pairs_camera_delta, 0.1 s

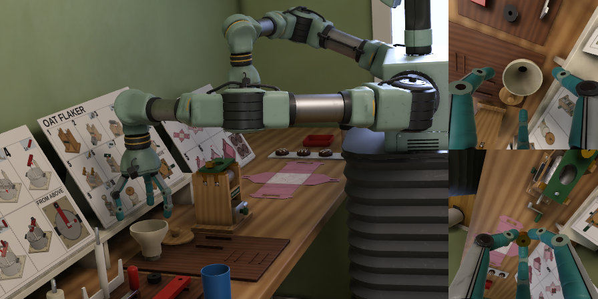R 60 -83 1984, 9 96 25, -90 -3 44, 20, tips 0 -17 146, 15 9 146, -16 10 146. L -182 138 1691, 9 96 25, -90 19 -40, 106, tips 0 62 147, 53 -31 147, -52 -30 147. Base. Camera 670, -9 -97 -25

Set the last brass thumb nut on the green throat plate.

R: position x=-45 y=+19 z=-45 rotation rx=-0.5 ry=-3.9 rz=-0.6 grip=-15 thumb thumb_x=+0 thumb_y=+9 thumb_z=-4 index index_x=-13 index_y=-6 index_z=-7 middle middle_x=+12 middle_y=-7 middle_z=-7 | L: position x=+0 y=+0 z=+0 grip=+1 thumb thumb_x=+0 thumb_y=+0 thumb_z=+0 index index_x=+0 index_y=+0 index_z=+0 middle middle_x=+0 middle_y=+0 middle_z=+0 | base forward=+0 left=+0 turn_left=+0.0
